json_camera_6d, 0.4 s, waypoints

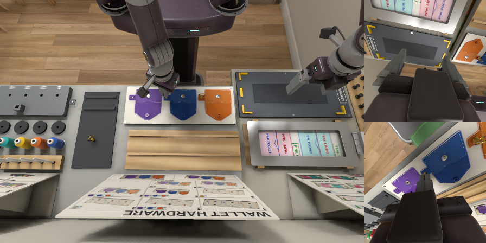R -62 -107 692, 0 32 95, 89 42 -14, 3. L 375 -96 563, 0 32 95, -100 -1 1, 94. Base. Camera 682, 0 -32 -95
{"right": {"position": [-0.062, -0.107, 0.692], "rotation": [0.447, -0.847, 0.287, 0.894, 0.424, -0.143], "gripper": 0.003}, "left": {"position": [0.375, -0.096, 0.563], "rotation": [-0.010, 0.948, -0.318, -1.000, -0.009, 0.006], "gripper": 0.094}, "base": [0.000, 0.000, 0.000]}

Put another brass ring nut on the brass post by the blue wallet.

{"right": {"position": [-0.060, -0.107, 0.693], "rotation": [0.447, -0.847, 0.288, 0.895, 0.424, -0.143], "gripper": 0.000}, "left": {"position": [0.376, -0.097, 0.563], "rotation": [-0.010, 0.948, -0.319, -1.000, -0.009, 0.006], "gripper": 0.094}, "base": [0.000, 0.000, 0.000]}
